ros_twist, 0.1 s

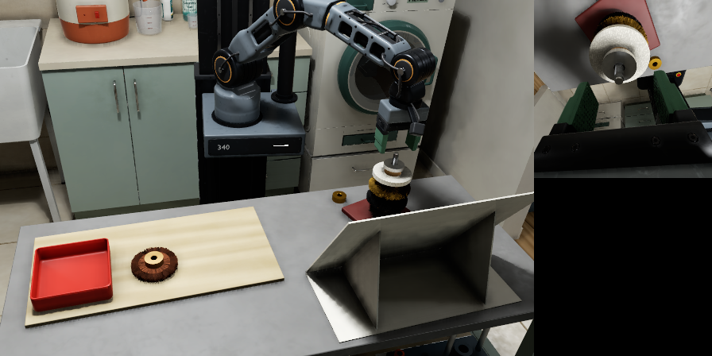R 514 331 220, -1 -1 -100, 11 -99 0, 68. Camera 1489 -114 814, -82 12 -57, 12 99 4

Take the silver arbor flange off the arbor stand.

twist: {linear: {x: 0.008, y: 0.008, z: -0.136}, angular: {x: 0.00, y: 0.00, z: 0.00}}
gripper: {position: 0.068}
